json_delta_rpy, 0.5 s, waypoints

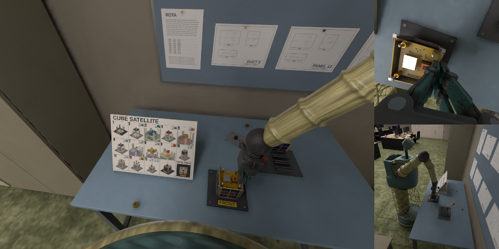R 522 -99 127, 0 0 -100, 17 -99 0, 2. Base. Camera 129 24 749, 70 22 -68, 30 -95 0

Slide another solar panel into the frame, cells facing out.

{"arm": {"position": {"x": -0.4, "y": -0.3, "z": -9.5}, "grip": 0.00}}
